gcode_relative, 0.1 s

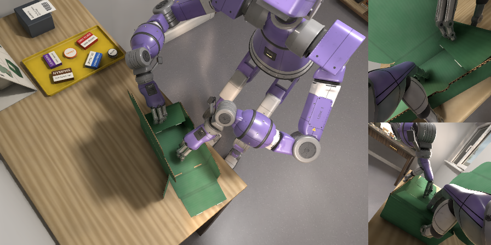R 473 -176 69, 10 24 -97, 36 89 26, 42, tips 15 19 124, 21 75 125, 4 76 126, -12 75 122. L 463 -7 22, -8 3 -100, -93 34 8, 96, tips 16 8 122, 21 -106 124, 4 -106 125, -13 -107 122. Base. Camera 1014 217 1201, -45 -23 -87, -64 76 13

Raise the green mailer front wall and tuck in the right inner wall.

T1 G91 G1 X0.0 Y0.0 Z0.0 A0.0 B0.0 C0.0 S40.8
T1 M100 (thumb) 0.1 1.2 0.6
T2 G91 G1 X0.0 Y0.0 Z0.0 A0.0 B0.0 C0.0 S95.9
